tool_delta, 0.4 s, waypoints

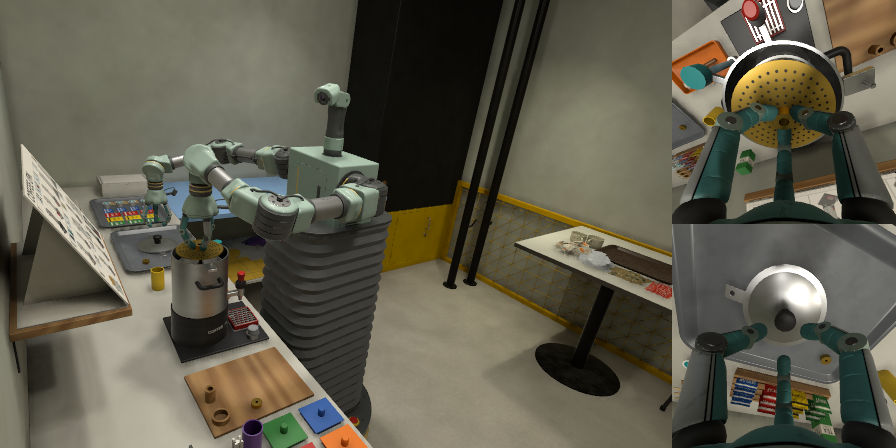R -679 696 1630, 1 100 0, 44 0 -90, 44, tips 0 -30 146, 26 15 146, -26 15 146. L -324 508 1067, 0 100 -1, 65 -1 -76, 17, tips 0 16 146, 14 -8 146, -15 -8 146. Base. Camera 1573, 4 35 94, 99 -12 0

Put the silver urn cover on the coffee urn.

R500501510500499500501t500500500i500500500m499501500 L500500500500500500485t500489495i485508491m517509490 B500500500
